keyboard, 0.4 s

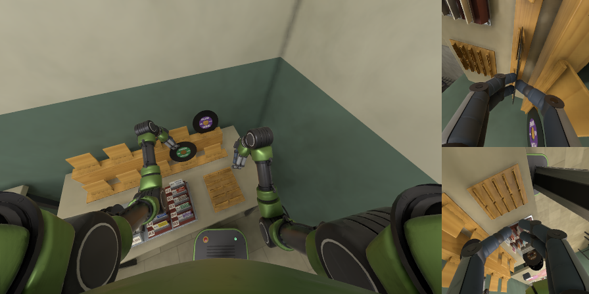R 72 651 337, -27 93 -26, 10 -24 -97, 12, tips 0 -15 145, 12 14 147, -12 14 147. L -279 755 515, 48 88 -5, -37 26 89, 0, tips 0 7 144, 12 -6 146, -12 -6 146. Base. Camera 974, 0 83 56, 100 0 0

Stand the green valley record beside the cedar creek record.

R> x1 L> a29 r33 s66 i2 q15 j1
